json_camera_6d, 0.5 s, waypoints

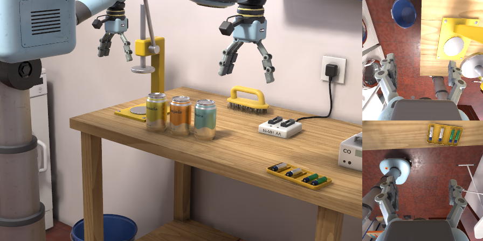R 160 -102 1463, -2 96 30, 78 20 -60, 104. L -227 -217 2118, -2 96 30, 77 20 -60, 104. Camera 595, 2 -96 -30
{"right": {"position": [0.160, -0.102, 1.463], "rotation": [0.631, -0.218, 0.744, 0.775, 0.201, -0.599], "gripper": 0.104}, "left": {"position": [-0.227, -0.217, 2.118], "rotation": [0.632, -0.218, 0.744, 0.775, 0.201, -0.599], "gripper": 0.104}}

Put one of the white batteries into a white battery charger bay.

{"right": {"position": [0.159, -0.102, 1.463], "rotation": [0.405, -0.263, 0.876, 0.914, 0.136, -0.382], "gripper": 0.053}, "left": {"position": [-0.236, -0.219, 2.124], "rotation": [0.632, -0.218, 0.744, 0.775, 0.201, -0.599], "gripper": 0.104}}
